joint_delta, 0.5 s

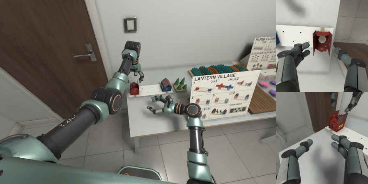R joints 2 -2 105 59 -78 25, 507 -29 103, 35 85 -39, 92 -38 0, 50, tips 0 -34 146, 12 33 146, -12 33 147. L joints 59 -14 47 -7 -106 -65, 661 105 138, 0 0 -100, -26 96 0, 66, tips 0 42 145, 12 -41 147, -12 -41 147. Torso joints 700. Base. Camera 131 9 657, 64 8 -77, 13 -99 0

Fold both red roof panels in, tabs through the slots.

R500500500500500500499t500500500i500500500m500500500 L481504457500562497501t500500500i500500500m500500500 B500500500
